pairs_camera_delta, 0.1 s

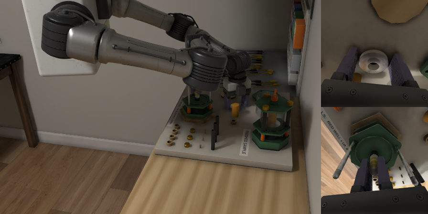R 136 -67 1332, 6 87 48, 89 17 -42, 14. L 298 -14 1413, 6 87 48, 97 -16 18, 61. Base. Camera 728, -6 -87 -48

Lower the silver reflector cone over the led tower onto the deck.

R: position x=+0 y=+0 z=+0 grip=-14 | L: position x=+0 y=+0 z=+0 grip=-13 | base forward=+0 left=+0 turn_left=+0.0
